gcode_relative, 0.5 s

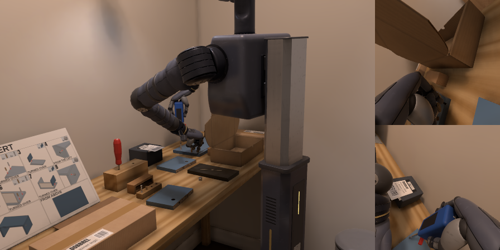R 581 -182 201, -2 4 -100, 79 62 1, 35, tips 14 20 124, 23 70 125, 7 71 125, -10 43 56, -22 41 51. L 470 -189 36, 23 -33 -92, 44 87 -21, 0, tips 21 -44 80, 18 -48 125, 6 -44 74, -10 -41 66, -22 -39 60. Base. Camera -713 1053 569, 69 -69 -23, -71 -70 -4

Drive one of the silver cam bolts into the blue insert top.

T1 G91 G1 X0.0 Y0.0 Z0.0 A0.0 B0.0 C0.0 S21.0
